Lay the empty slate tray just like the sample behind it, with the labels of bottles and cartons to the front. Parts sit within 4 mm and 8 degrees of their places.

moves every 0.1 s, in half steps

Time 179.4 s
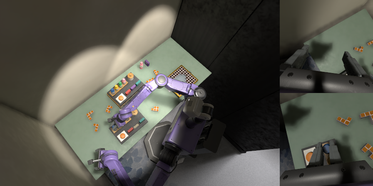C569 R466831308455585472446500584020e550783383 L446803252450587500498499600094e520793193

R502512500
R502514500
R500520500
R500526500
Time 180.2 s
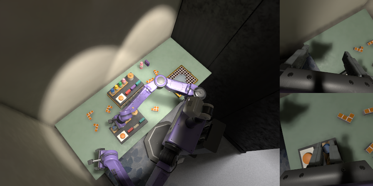C569 R466838308455585472446500584020e550787383 L446803252450587499498499600094e520793193

hold
hold
R500500502
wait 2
R500500500
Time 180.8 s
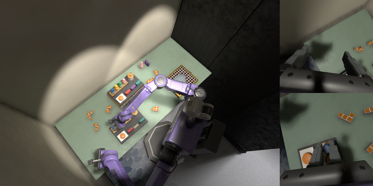C569 R466839308455585472446500584020e550787383 L446803252450587500498499600094e520793193

R500500500500500500510
hold
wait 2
R500494500
R500472502
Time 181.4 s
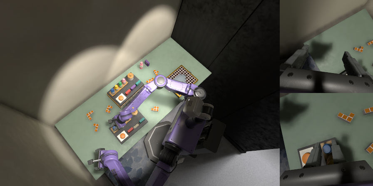C569 R466838308455585472446500584030e550787383 L446803252450587500498499600094e520793193

R503446508
R514430537500504500500
R527432570500508500500
R537446602500512500500
